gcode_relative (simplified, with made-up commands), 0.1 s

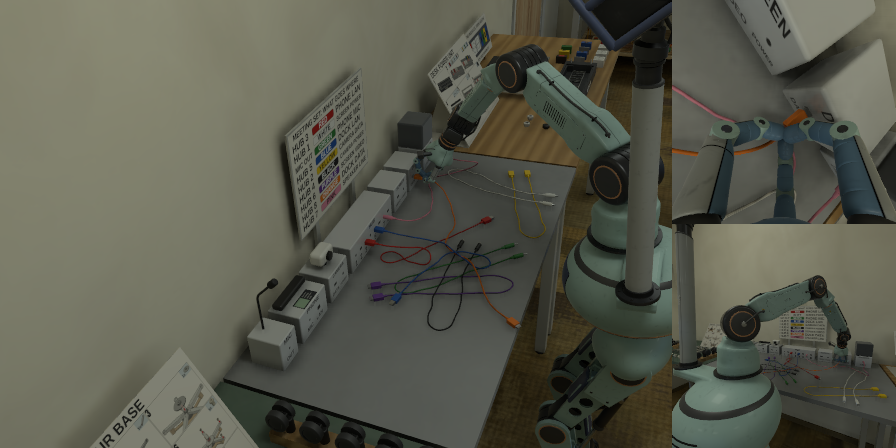R 591 -349 844, 50 2 -87, 42 -88 22, 0, tips 0 -7 133, 6 4 130, -8 6 133. Base. Camera -65 1486 1977, 40 -73 -55, -90 -42 -9

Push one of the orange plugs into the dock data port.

G91 G1 X1.1 Y-0.3 Z0.0 A0.0 B0.0 C0.0 S0.0
